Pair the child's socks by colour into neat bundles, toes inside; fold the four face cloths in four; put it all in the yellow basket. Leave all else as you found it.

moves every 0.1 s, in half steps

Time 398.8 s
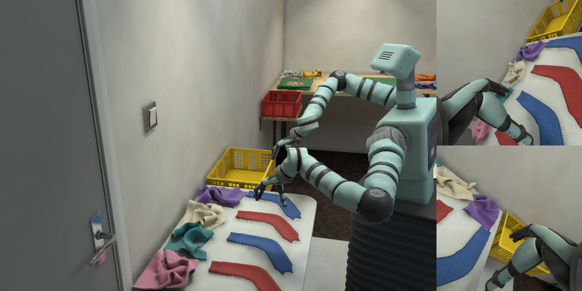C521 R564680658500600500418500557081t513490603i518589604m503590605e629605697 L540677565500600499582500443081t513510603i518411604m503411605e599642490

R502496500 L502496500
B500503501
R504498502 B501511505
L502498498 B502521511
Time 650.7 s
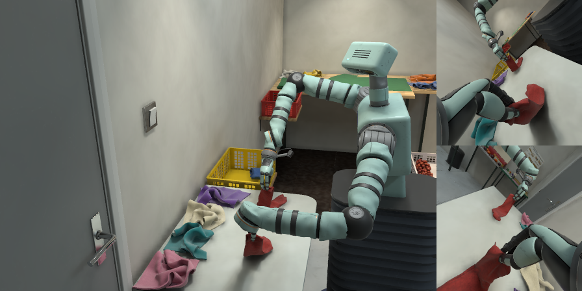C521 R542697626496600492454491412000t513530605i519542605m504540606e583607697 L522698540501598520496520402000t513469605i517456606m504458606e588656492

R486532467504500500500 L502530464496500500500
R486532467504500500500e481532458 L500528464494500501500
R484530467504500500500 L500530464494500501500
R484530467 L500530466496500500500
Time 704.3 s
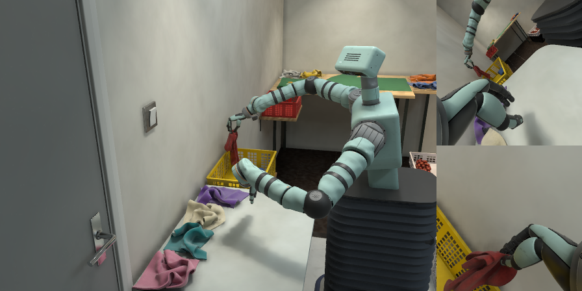C521 R513686770475597503404475513001t509529605i519540605m504545606e616625761 L528699611502600509479509403029t513481605i518440605m503440605e573666537

Re505518514 Le483520492
Re503520514 L502494498e483518492
Re503522512 Le485518494
R502496500e501520508 L502496500e485516496
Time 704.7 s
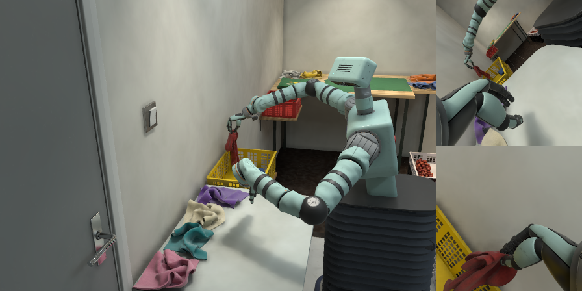C521 R513685770475597503404474513001t509529605i519540605m504545606e618629764 L528699610501600509479509403029t513481605i518440605m503440605e570670534

R504498500e499516506 L502498500e488512497
Re498514504 Le490510499
L502498500
hold
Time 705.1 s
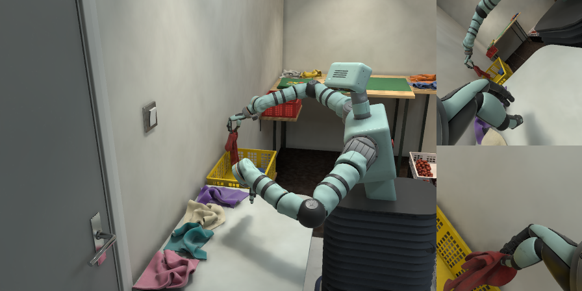C521 R513685770475597503404474513001t509529605i519540605m504545606e619631766 L527699611502600509479509403029t513481605i518440605m503440605e568672533

hold
hold
hold
L502498500
hold
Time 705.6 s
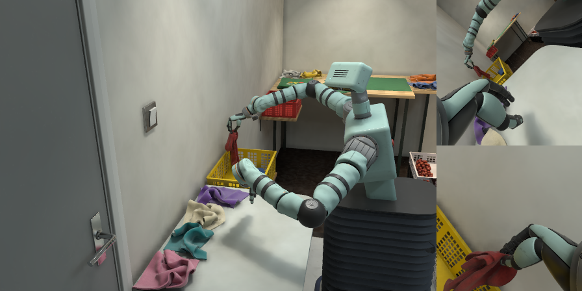C521 R513686770475597503404474513001t509529605i519540605m504545606e619631766 L528699611502600509479509403029t513481605i518440605m503440605e568672533

R502498498
R498504498
R494512501
R490518501
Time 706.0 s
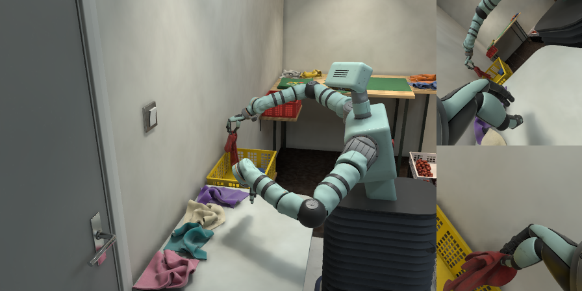C521 R512688770475597503404475513001t509529605i519540605m504545606e618632765 L528699610502600509479509403029t513481605i518440605m503440605e568672533

R490524499
R494528501
R498532500
R504534500
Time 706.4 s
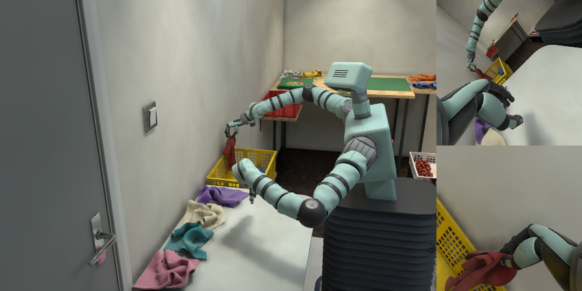C521 R510695770475597503404475513001t509529605i519540605m504545606e615636764 L528699611502600509479509403029t513481605i518440605m503440605e568672533

R510534497
R512536497
R514532497
R520530496
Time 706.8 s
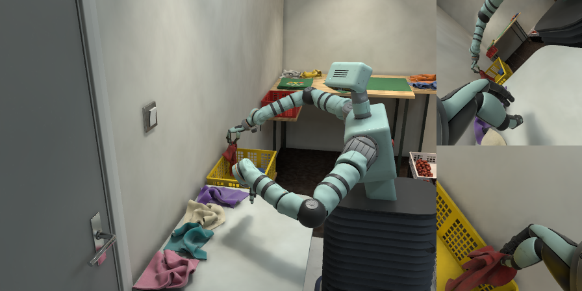C521 R513703770475597503404474513001t509529605i519540605m504545606e615639765 L528699611502600509479509403029t513481605i518440605m503440605e568672533

R524526495
R528526495
R532524495
R536524494
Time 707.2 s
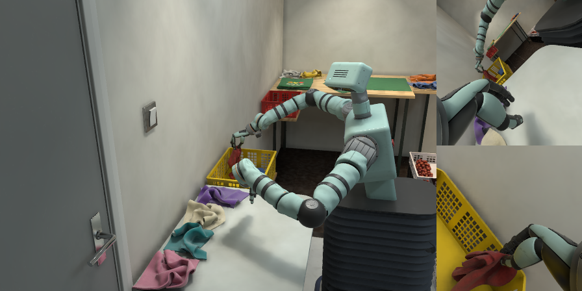C521 R519709769475597503404474513001t509529605i519540605m504545606e619642767 L528699611502600509479509403029t513481605i518440605m503440605e568672533

R534524494
R532524497
R532524495
R532522495
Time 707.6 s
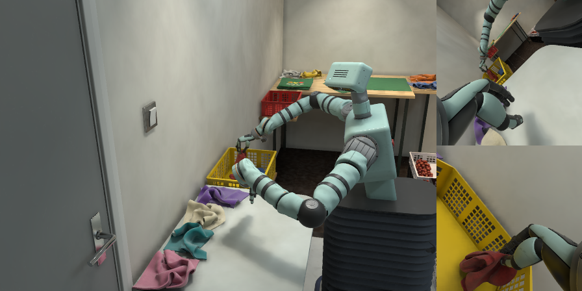C521 R525715768475597503404474513001t509529605i519540605m504545606e625646770 L528699611502600509479509403029t513481605i518440605m503440605e568672533

R530522495
R530524495
R532524495
R530522495
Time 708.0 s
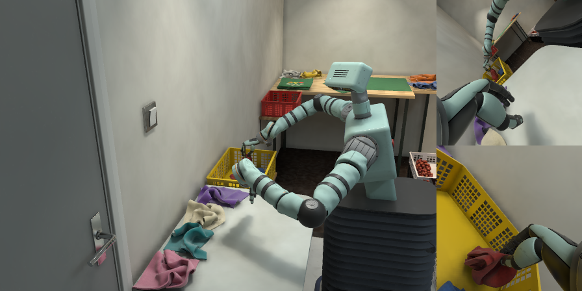C521 R532721767475597503404474513001t509529605i519540605m504545606e630651771 L528699611502600509479509403029t513481605i518440605m503440605e568672533

R526518497
R522514496
R516508496
R510504499
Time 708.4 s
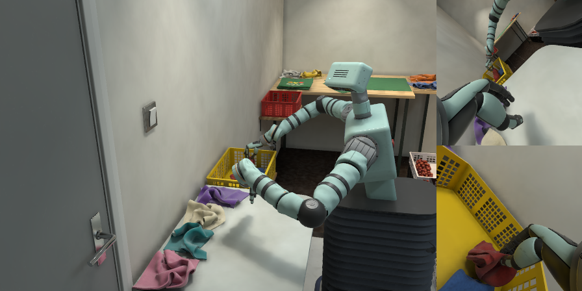C521 R535724767475597503404474513001t509529605i519540605m504545606e634653772 L528699611502600509479509403029t513481605i518440605m503440605e568672533

hold
hold
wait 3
R496496498
R490496499500498502500
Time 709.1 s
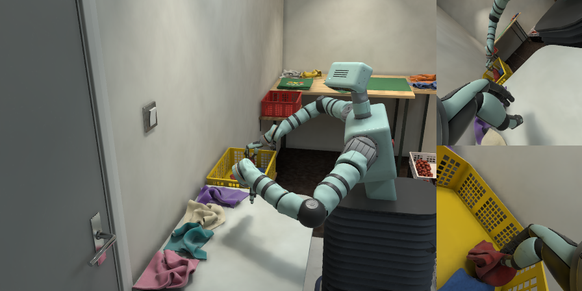C521 R535724767475597503404474513001t509529605i519540605m504545606e634653772 L528699611502600509479509403029t513481605i518440605m503440605e568672533

R484498498
R478500498500498500500
R474500499500496500500
R474500499500496500500
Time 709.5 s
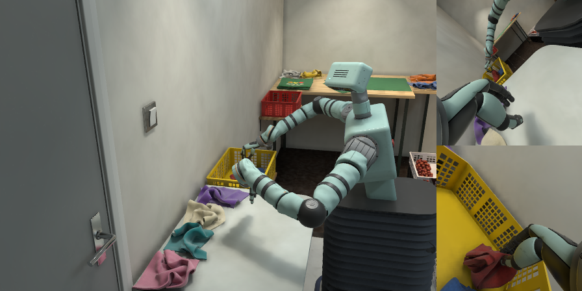C521 R530725767474597502404474510001t509529605i519540605m504545606e629654771 L528699611502600509479509403029t513481605i518440605m503440605e568672533

R474504499500494500500
R474508499500494500500
R476510499502494500500
R476512499502494500500
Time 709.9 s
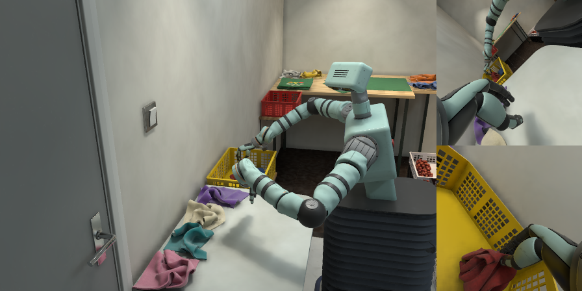C521 R524727767474597501403474506001t509529605i519540605m504545606e621653768 L528699611502600509479509403029t513481605i518440605m503440605e568672533

R476512499500494500500
R478512498500494502500
R480514500500494502500
R480516500500494500500
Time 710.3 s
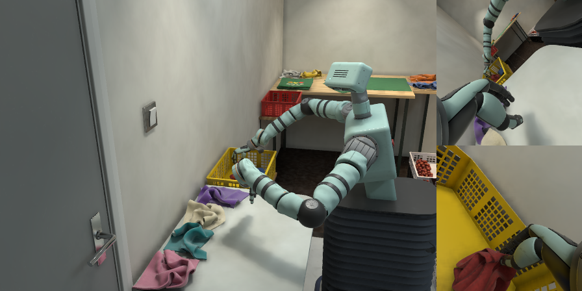C521 R518731767474597500403474501001t509529605i519540605m504545606e612653763 L528699611502600509479509403029t513481605i518440605m503440605e568672533

R482518500502496500500
R484520500502496500500
R486522499500496500500
R488522497500496500500
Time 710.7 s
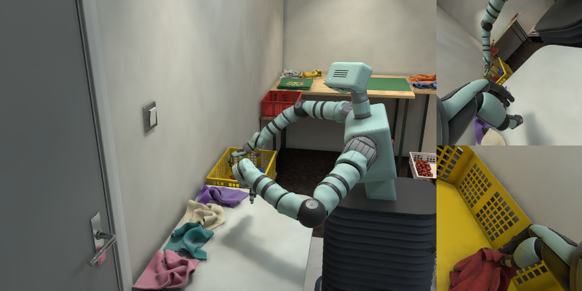C521 R514737767474597499403474497001t509529605i519540605m504545606e603654756 L528699611502600509479509403029t513481605i518440605m503440605e568672533

R492520499
R496518498
R498516498
R500512498
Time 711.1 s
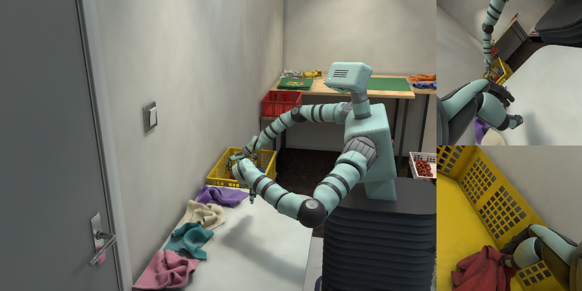C521 R512742767474597499403474496001t509529605i519540605m504545606e599659752 L528699610502600509479509403029t513481605i518440605m503440605e568672533

hold
hold
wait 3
R504498500
hold
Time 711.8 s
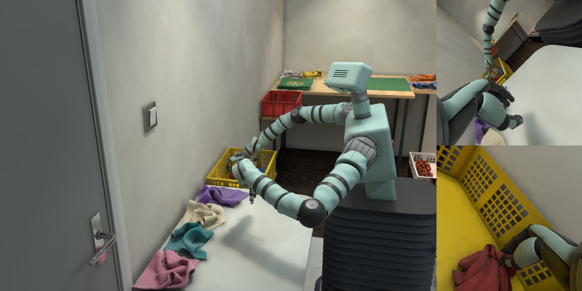C521 R511743767474597499403474496001t509529605i519540605m504545606e599660751 L528699610502600509479509403029t513481605i518440605m503440605e568672533

R504498500
hold
hold
R506490499500498500500
R508482497
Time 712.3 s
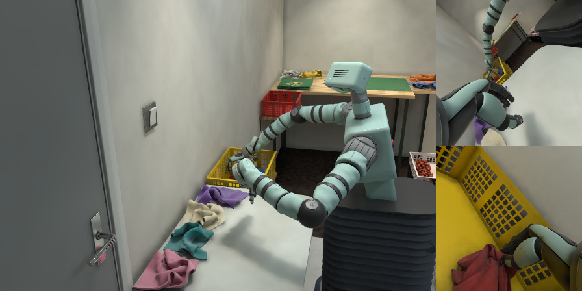C521 R512742767474597499403474495001t509529605i519540605m504545606e599660752 L528699610502600509479509403029t513481605i518440605m503440605e568672533

R508478495500498500500
R508478495500496502500
R510480495500494500500
R509484491500492500500
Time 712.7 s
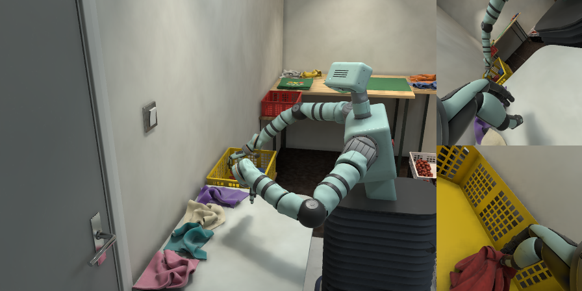C521 R513738766474597498404474492001t509529605i519540605m504545606e600656754 L528699610502600509479509403029t513481605i518440605m503440605e568672533

R506486481500488500500
R503490474500484500500
R499498476498486500500
R494504481498488500500
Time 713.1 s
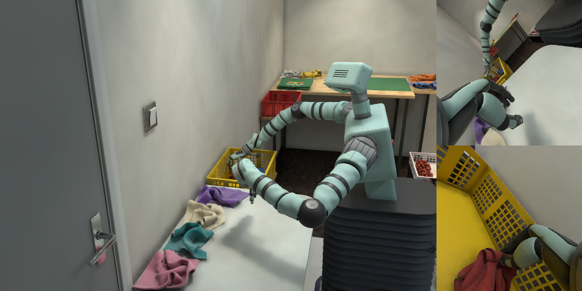C521 R512737762475597495405474482001t509529605i519540605m504545606e599654753 L528699610502600509479509403029t513481605i518440605m503440605e568672533

R493510489500488500500
R491516493500488500500e483542474
R494518497e490546477
R496516500
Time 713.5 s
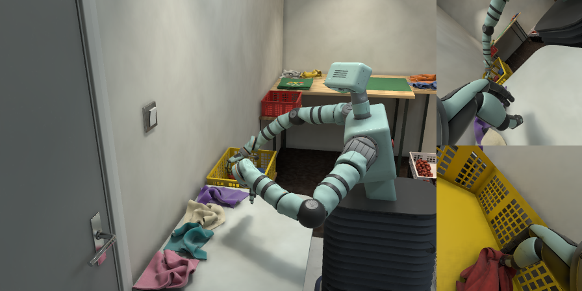C521 R510742761475597493406474476001t509529605i519540605m504545606e596661749 L528699611502600509479509403029t513481605i518440605m503440605e568672533

R500512500
R502508500
R502502500
hold
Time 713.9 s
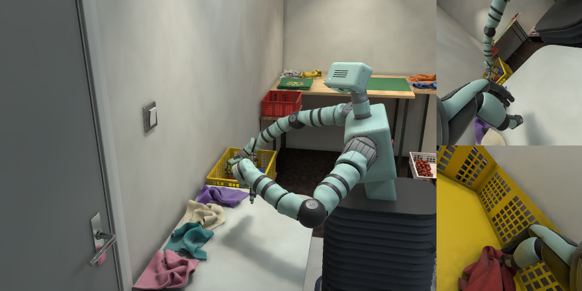C521 R509744761475597493406474476001t509529605i519540605m504545606e596665746 L528699610502600509479509403029t513481605i518440605m503440605e568672533

hold
R502496498
R500494498t505518494i498494497m500495497
R500494498t504505498i499505500m500504498
R500494496t503495500i500514501m500510499
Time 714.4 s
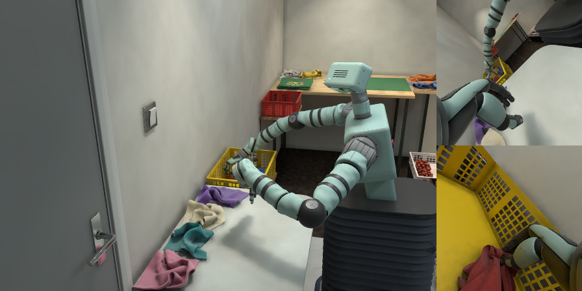C521 R509743761475597493406474476004t510530605i518545605m504548606e595665746 L528699610502600509479509403029t513481605i518440605m503440605e568672533

Rt503493500i500513500m500509499
Rt502492500i500511499m500508500
Rt502494500i500504500m500506500
Rt501497500
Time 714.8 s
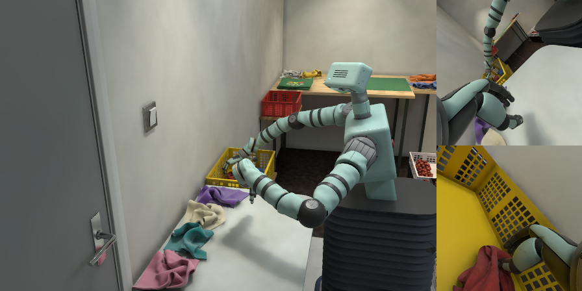C521 R508743760475597493406474476022t513522605i518557605m504557605e595665745 L528699610502600509479509403029t513481605i518440605m503440605e568672533

Rt500499500i500499500
hold
Rt500501500m499500500
Rt500501500
Rm500499500
hold
R504492498m500499500
R504482498m500499500e505492510
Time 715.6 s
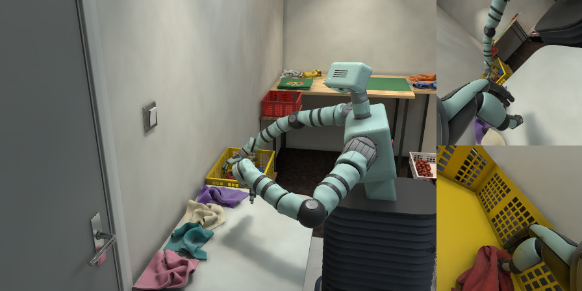C521 R508742760475597493406474476021t513523604i518556605m503557605e595665746 L528699610502600509479509403029t513481605i518440605m503440605e568672533

R506472497m500499500e508478517
R508462499e506466517
R510456499500504498500e506454517
R512452495502510496500
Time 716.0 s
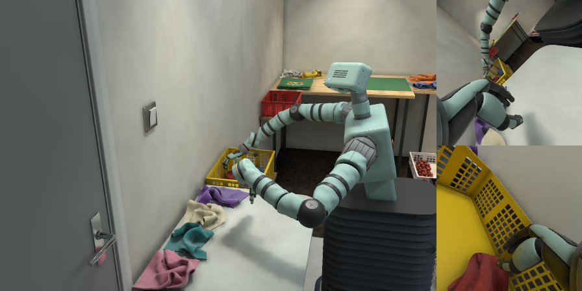C521 R509735760476597495406475478020t513523604i518556605m503556605e597656751 L528699611502600509479509403029t513481605i518440605m503440605e568672533

R515450492501514494500
R517450492501514492500
R517452490501514492500
R519452488499514492500
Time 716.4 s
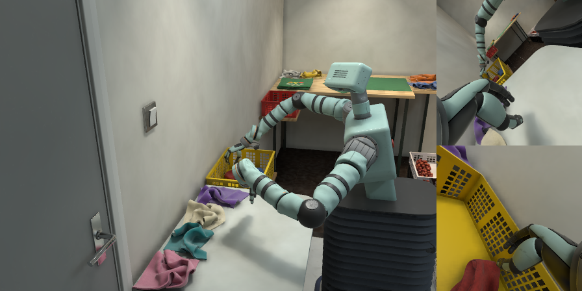C521 R512724758480598498403480489020t513523604i518556605m503556605e600642755 L528699610502600509479509403029t513481605i518440605m503440605e568672533

R519454488499514492500
R519454488501514492500
R518454484499516492500
R518456482499518492500
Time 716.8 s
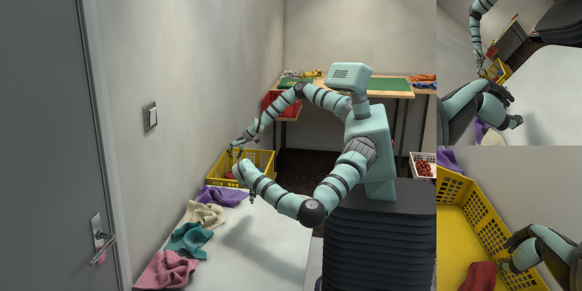C521 R516714755485599500401485501020t513523604i518556605m503556605e602628754 L528699610502600509479509403029t513481605i518440605m503440605e568672533

R516458480499516492500
R516462480499514492500
R512468483501512494500
R510474485502510496500e492470477
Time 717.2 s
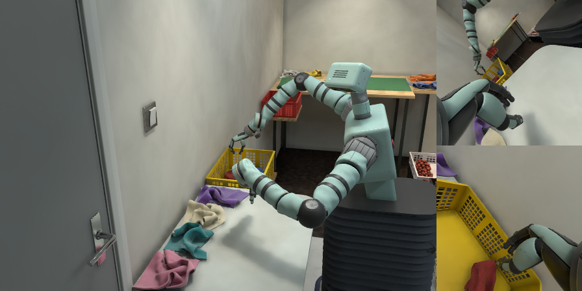C521 R519707751490599501401490511020t513523604i518556605m503556605e601617749 L528699610502600509479509403029t513481605i518440605m503440605e568672533

R509484489500506496500e497488490
R506492495e495496492
hold
hold
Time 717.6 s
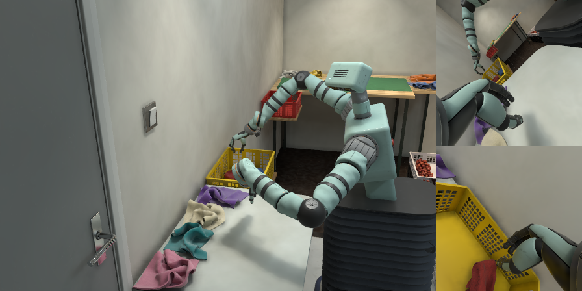C521 R519706751491600501401491513020t513523604i518556605m503556605e602615748 L528699611502600509479509403029t513481605i518440605m503440605e568672533

hold
hold
L502498500
R504492500
R504482500e502494498 L502500500e501500508
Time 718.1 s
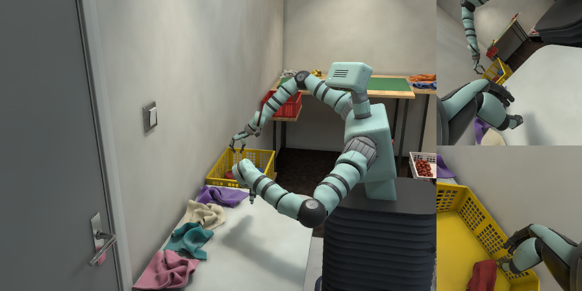C521 R519705750491600501401491513020t513523604i518556605m503556605e602614748 L528700610502600509479509403029t513481605i518440605m503440605e568672533

R504472500e504488498 Le505494510
R504466500500500502500e501480492 Le507490513
R506466499e499476488 Le510488515
R504464498e496472484 Le512484515
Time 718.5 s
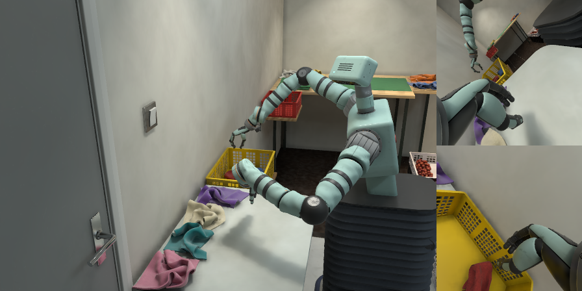C521 R520698751491600501401491513020t513523604i518556605m503556605e604609748 L528700610502600509479509403029t513481605i518440605m503440605e571670535

R502464498e494472481 Le512484517
R502464500e496474484 Le512484517
R504466500e506484497 L502498502e510484515
R504472500e514500515 L502496502e507484513
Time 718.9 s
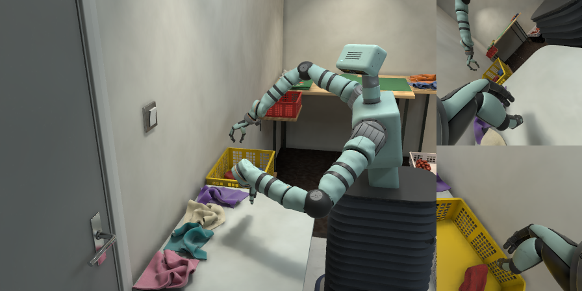C521 R519690750491600501401491513020t513523604i518556605m503556605e605603746 L528700610502600509479509403029t513481605i518440605m503440605e574665538

R504478500e519512524 Le507488511
R504482502500500500500e519520526 L502494502e505490510
R504490500e519530526 Le501494506
R502496500e512528519 L502496500
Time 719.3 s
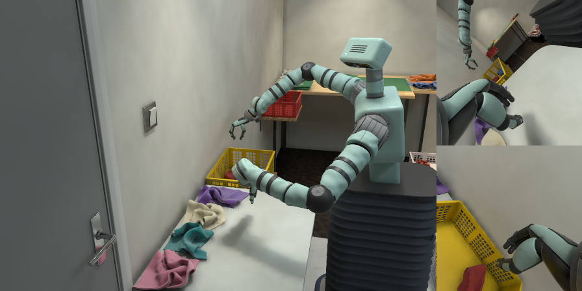C521 R520687750491600501401491513020t513523604i518556605m503556605e609606751 L528699611502600509479509403029t513481605i518440605m503440605e575663539

Re505518510
hold
hold
hold
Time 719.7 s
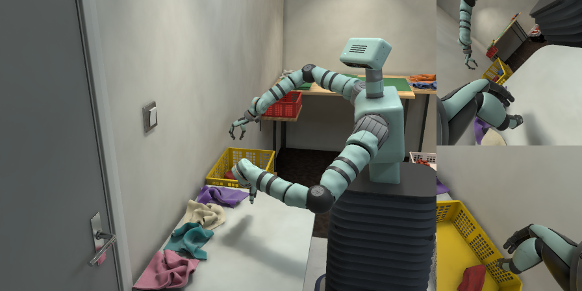C521 R519687750491600501401491513020t513523604i518556605m503556605e610608753 L528699610502600509479509403029t513481605i518440605m503440605e575663539

R506496495500498500500t499496500i500505500m500504500 L503496506500494500500
R505496491 L503496514500488500500
R505496489500496500500 L502496520500482500500
R506498485500492500500i500501500 L501496524498476500500
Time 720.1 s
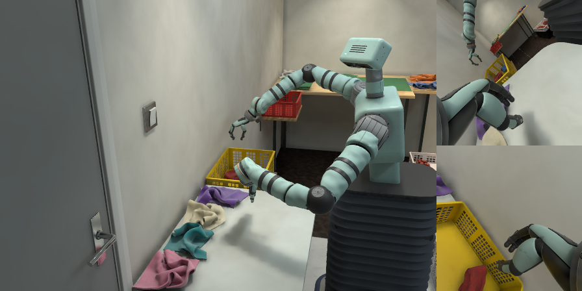C521 R520687749491600501401491510028t512519605i518560605m503560605e610608753 L528699614501600508490508401029t513481605i518440605m503440605e576664539

R508498483500492500500t500499500m500501500 L501498528498472500500
R510496481500492500500 L503498530500470500500
R510496481500492500500 L503498532500470500500
R510498481500492500500 L503498532500470500500
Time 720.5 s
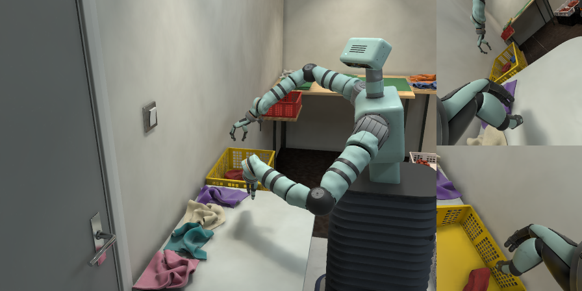C521 R521687745491600501400491504029t512519605i518560605m503560605e611607753 L528700621500600507513507401029t513481605i518440605m503440605e576665540

R510498481498492500500 L501498532498470500500
R510498481498492500500 L501500532498470500500
R512500479500492500500 L503500532500470500500
R512498479500490500500 L503500532500470500500
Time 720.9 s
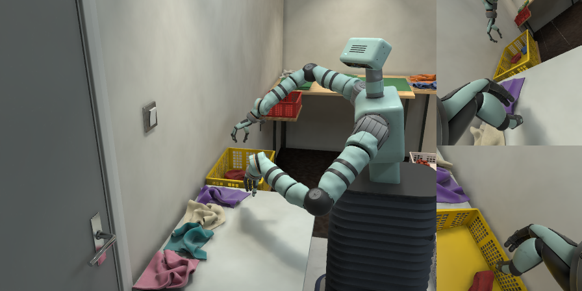C521 R523688741491600500400491497029t512519605i518560605m503560605e612607754 L528701628499600506536506407029t513481605i518440605m503440605e575667543

R512498479500490500500 L501500532498468500500e497522528
R512498481500492500500 L503500532498468500500
R512498481500492500500 L503500532498470500500
R514498478500492500500 L501500532500470502500
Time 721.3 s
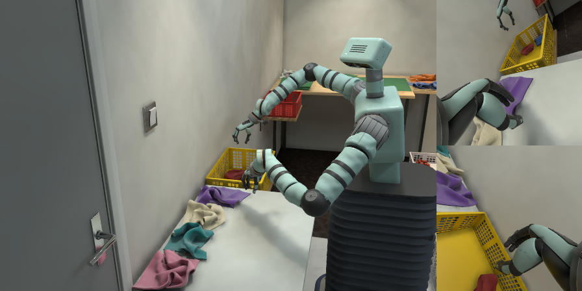C521 R525688736492600499401492490029t512519605i518560605m503560605e612607754 L528701635498600504557505418029t513481605i518440605m503440605e575672549

R514498478500492500500 L501502532500470502500
R514500478500490500500 L501502532498470500500
R514500478500490500500 L503500532500468500500
R514500476500488500500 L503502532500468500500
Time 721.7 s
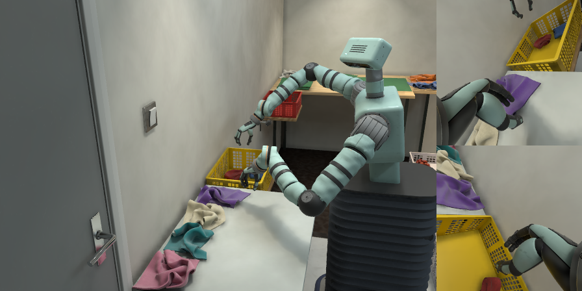C521 R527688732492600499402492483029t512519605i518560605m503560605e613607755 L527703642496600503575505434029t513481605i518440605m503440605e574677558

R514500476500488500500 L501504532500470500500
R516500478500488498500 L501506532500470500500
R518500476500488498500 L503506530500470500500
R518500476500488500500 L503506530498470500500
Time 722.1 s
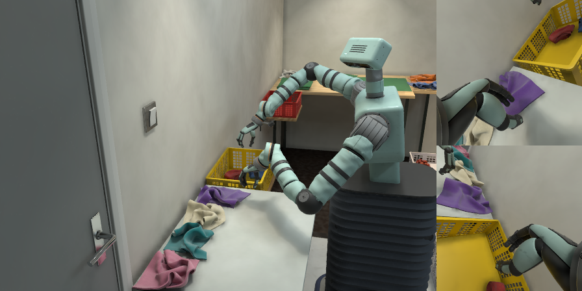C521 R530689727493600498404492474029t512519605i518560605m503560605e613606755 L527705649496600502589504454029t513481605i518440605m503440605e575681569

R518502476500488500500 L501508532498470498500
R518502476500488498500 L501508532500470500500
R518502476500488498500 L503508532500470500500
R519502474500488498500 L503510530500470500500
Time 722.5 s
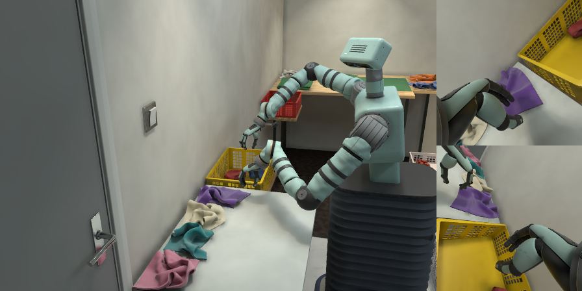C521 R533690722494600498407493465029t512519605i518560605m503560605e614606755 L527707657497600501597503476028t513481605i518440605m503440605e577685582

R521502474500488498500 L501510530500468500500
R522504476500488500500e496498496 L501510530500470500500e500494554
R520504478500490500500e496498496 L503510528498472500500e491486543
R516500478502492498500 L503508524500476500500e496490543
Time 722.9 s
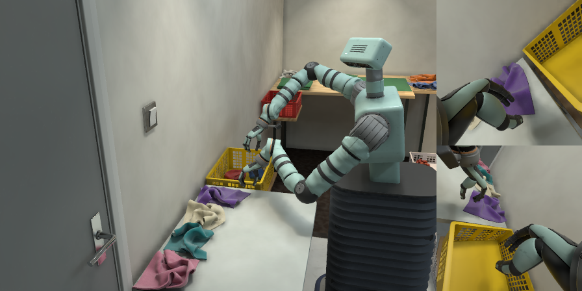C521 R537691718495600497410494457029t512519605i518560605m503560605e614606755 L527710663497600500600503499028t513481605i518440605m503440605e578685594

R514500480502492498500 L500506520500480500500e504494538
R512500485500494500500 L501504514500486500500
L503500506500492500500
R505498493
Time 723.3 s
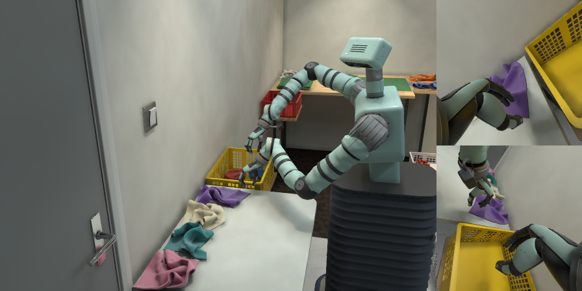C521 R539692716495600497411495454029t512519605i518560605m503560605e614606755 L527712666498600499600502508028t513481605i518440605m503440605e579684600

hold
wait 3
R502496496
hold
hold
